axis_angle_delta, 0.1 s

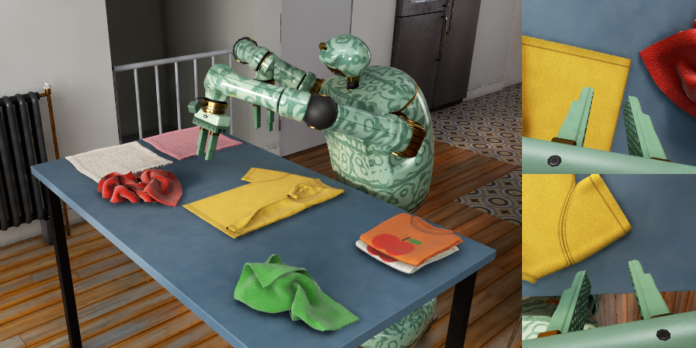R 437 -105 960, -1 0 -100, 44 -90 0, 40. L 695 64 964, 26 7 -96, 27 -96 1, 32. Base. Camera 1166 1498 1553, -38 -84 -40, -91 41 0

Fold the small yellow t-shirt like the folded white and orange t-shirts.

right position: 0.6 0.0 -2.3; rotation: 0.00 0.03 1.00 1.5
left position: 0.8 -0.3 -2.3; rotation: 0.37 -0.93 0.00 1.1
base: 0.0 0.0 0.0
